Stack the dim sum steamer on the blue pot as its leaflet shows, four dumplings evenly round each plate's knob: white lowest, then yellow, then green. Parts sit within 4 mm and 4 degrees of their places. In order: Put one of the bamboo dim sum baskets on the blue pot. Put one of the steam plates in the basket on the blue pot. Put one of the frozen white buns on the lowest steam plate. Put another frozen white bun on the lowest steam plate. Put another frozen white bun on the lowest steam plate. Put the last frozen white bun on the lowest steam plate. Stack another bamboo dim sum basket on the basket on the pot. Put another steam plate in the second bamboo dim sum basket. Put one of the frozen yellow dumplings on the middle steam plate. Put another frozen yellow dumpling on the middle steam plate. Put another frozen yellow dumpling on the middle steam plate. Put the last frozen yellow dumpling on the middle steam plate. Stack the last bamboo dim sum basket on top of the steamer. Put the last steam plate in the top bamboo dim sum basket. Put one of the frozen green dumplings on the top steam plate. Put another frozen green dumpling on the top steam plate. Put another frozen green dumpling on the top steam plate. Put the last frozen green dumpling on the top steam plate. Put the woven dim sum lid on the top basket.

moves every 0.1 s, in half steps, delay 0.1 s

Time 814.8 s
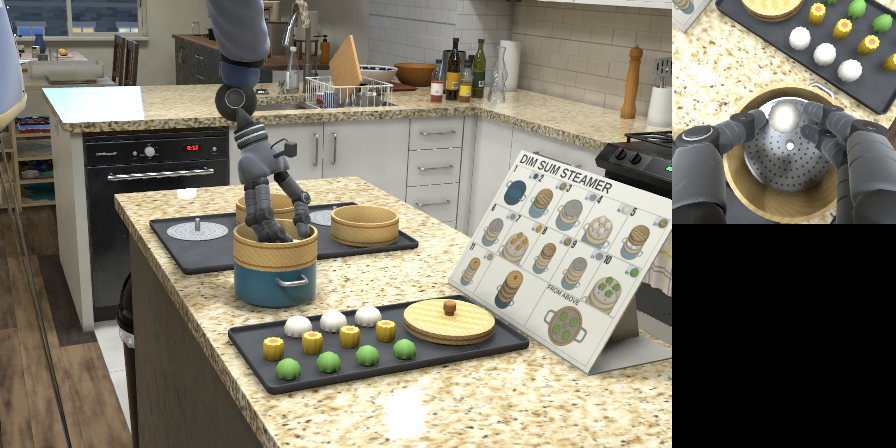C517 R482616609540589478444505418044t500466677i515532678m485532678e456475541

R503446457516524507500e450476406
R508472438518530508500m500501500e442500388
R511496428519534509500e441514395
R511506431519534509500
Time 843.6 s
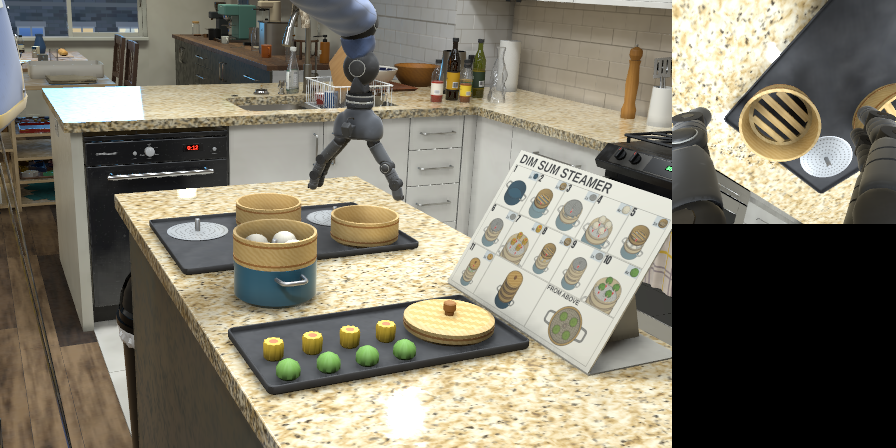C517 R514614689499600500410499544152t500400672i515598673m485598674e467489595

R524536553500514496500
R513534527
R502528508
R498514497
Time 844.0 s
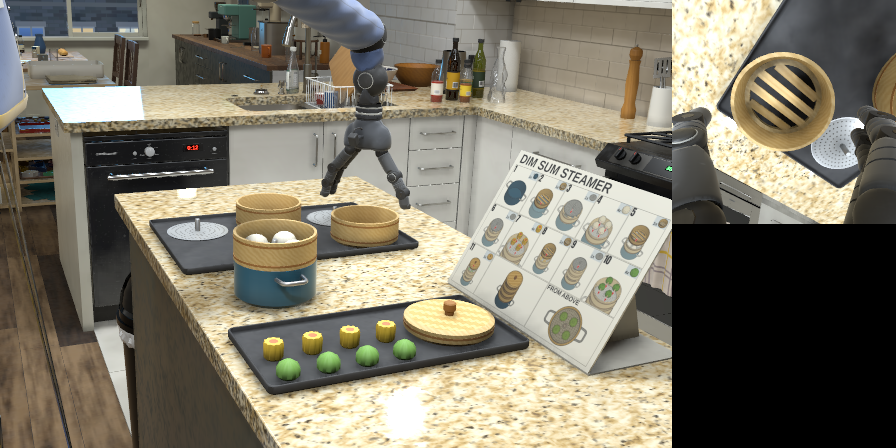C517 R519621698500600500414500551152t500400672i515598673m485598674e466497610

R496504498
R497500502500500500500
hold
hold
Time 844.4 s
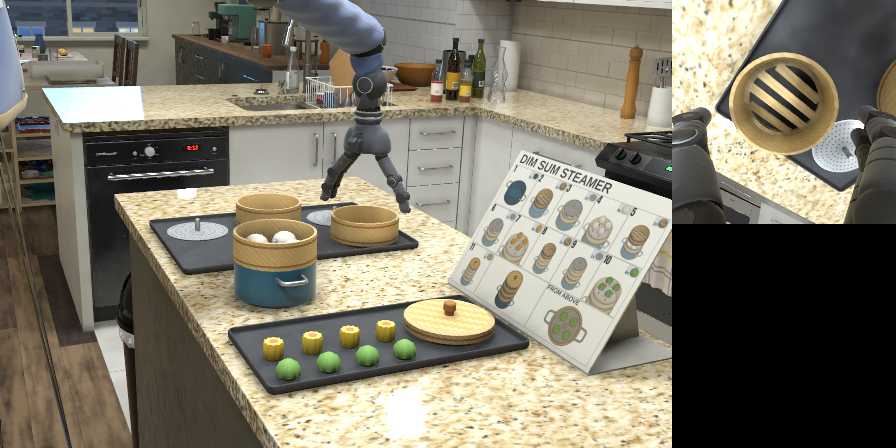C517 R519623698500600500414500551152t500400672i515598673m485598674e466498610

hold
R497496499
hold
R496496498e500500507
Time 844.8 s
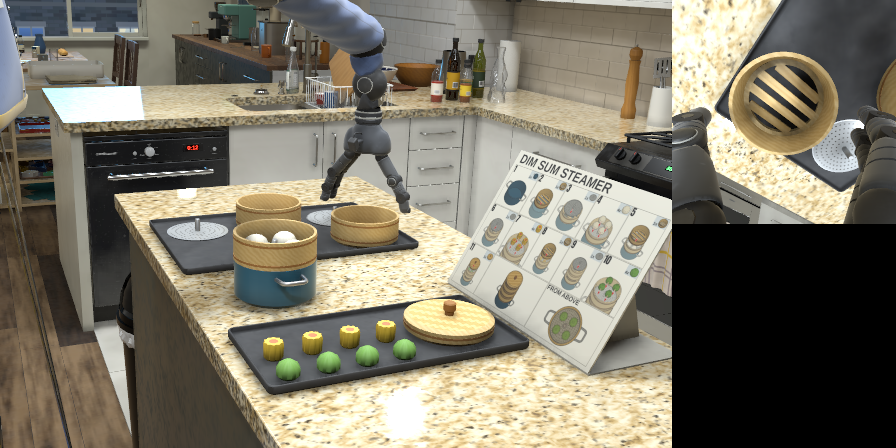C517 R519623698500600500414500551152t500400672i515598673m485598674e466498610

Re502498511
hold
hold
hold
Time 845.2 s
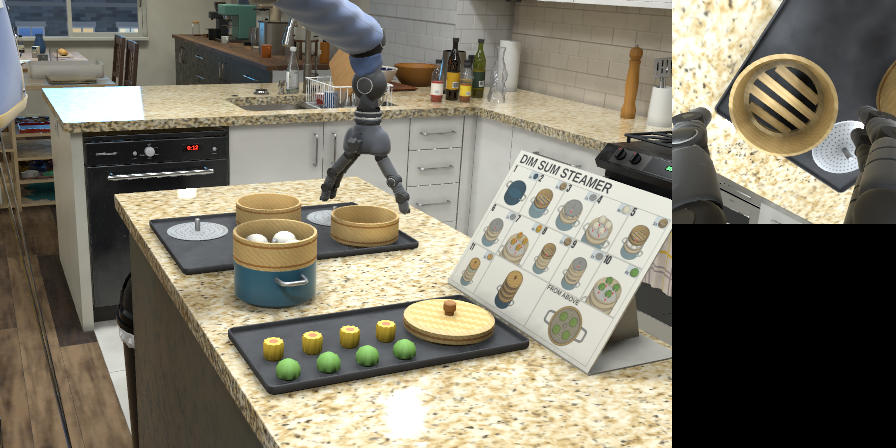C517 R519623698500600500414500551152t500400672i515598673m485598674e466497610

R500512500
R501528502
R499538503
R498536501
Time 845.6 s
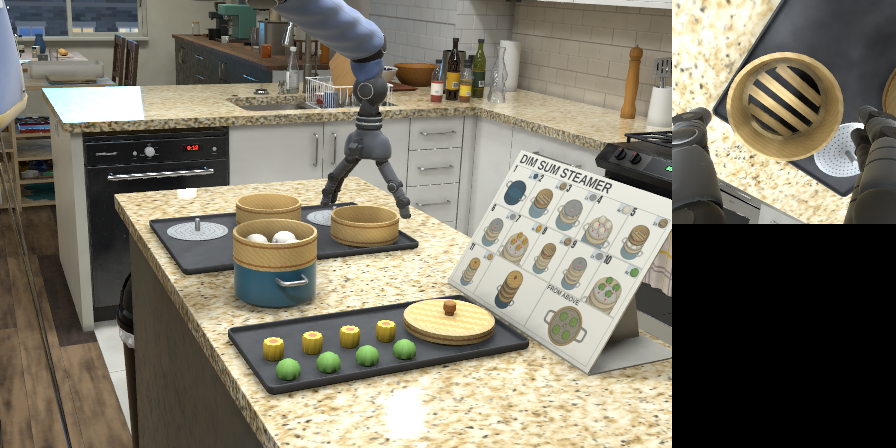C517 R519627698500600500414500551152t500400672i515598673m485598674e466499610

R498528501
R498518501
R496510500
hold
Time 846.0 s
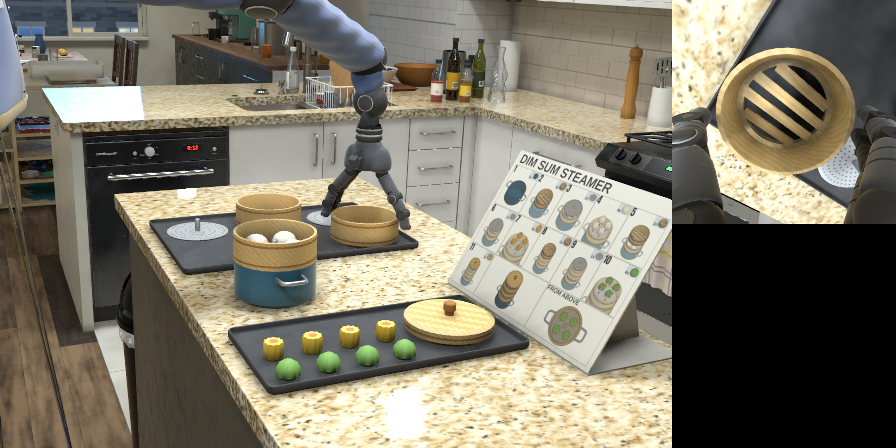C517 R520632698500600500414500551152t500400672i515598673m485598674e466504612

hold
Rt500506504i500497502m500496503
Rt500514505i500489505m500488505
Rt500514504m500487504
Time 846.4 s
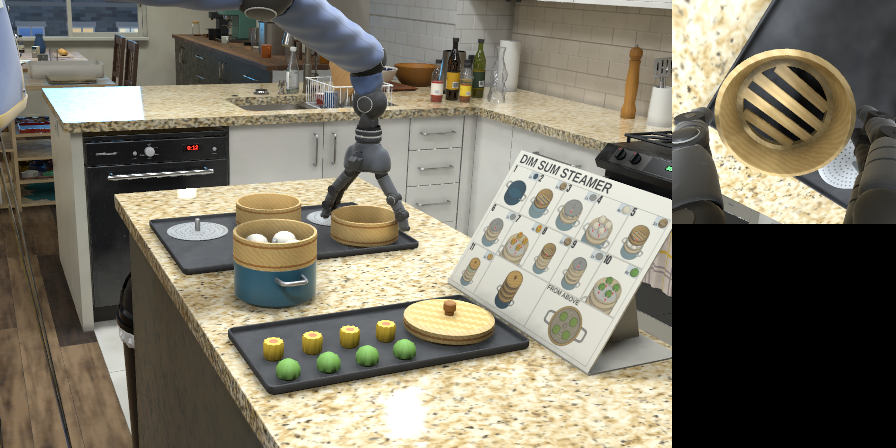C517 R519633698500600500414500551152t500401673i515598674m485598674e466504612

Ri500491503m500490502
Rt500496499i500498501m500499501
Rt500494499i500496502m500497502
Rt500501501i500493503m500494503
Rt500506502i500489503m500490503
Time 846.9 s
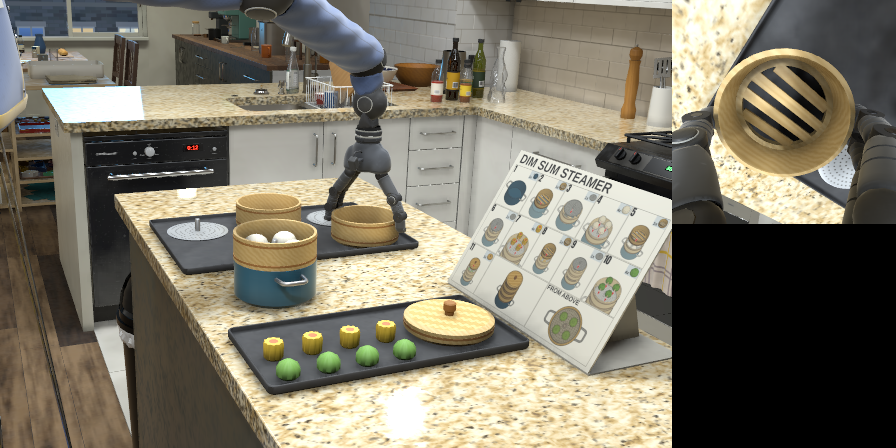C517 R520633698500600500414500551152t500409676i515588678m485587678e466504612

Ri500492502m500492502
Rt500511505i500489501m500489501
Rt500513505
hold
Rt500513505
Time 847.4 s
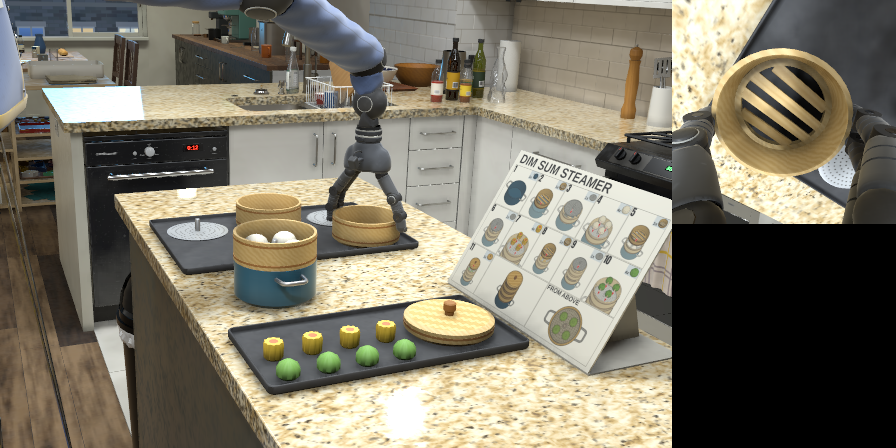C517 R520633698501600500414501551152t500409676i515583678m485583678e466504612

hold
hold
R498498504
R496500505
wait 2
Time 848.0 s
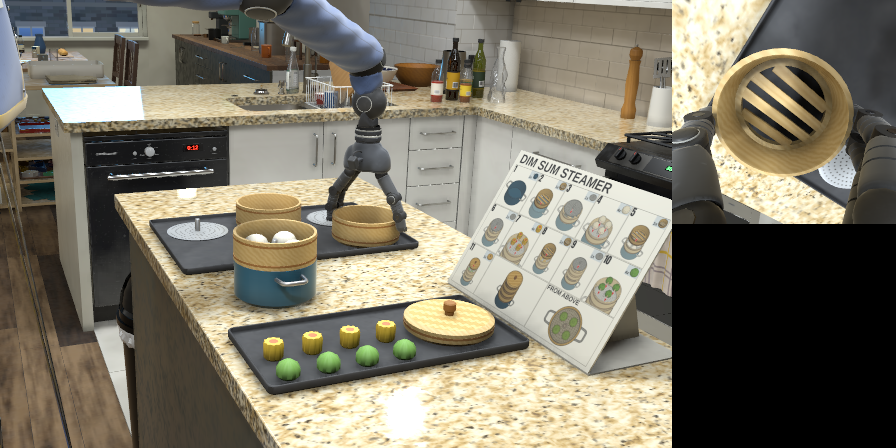C517 R520633698501600500414501551152t500408676i515583678m485583678e466504612

hold
R496476500
R491452493
R479432468
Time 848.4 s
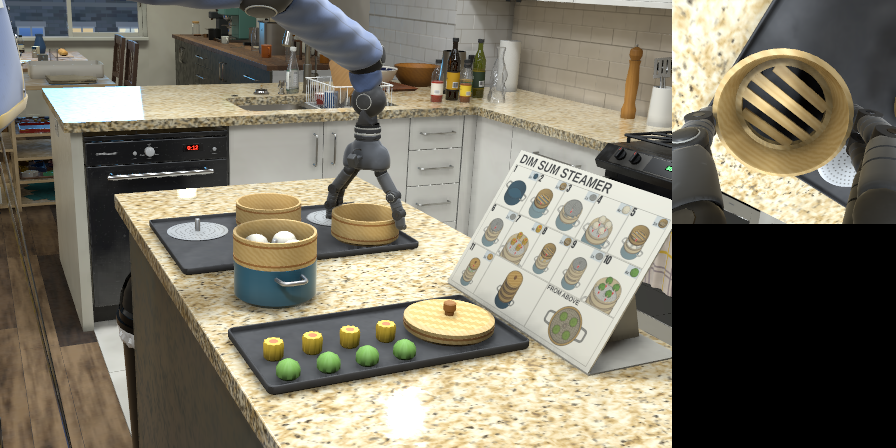C517 R519630698501600500414501551152t500409677i515583678m485583678e466503612

R466426441
R456428421e505452402
R451438415e500456398
R450446414e495458401
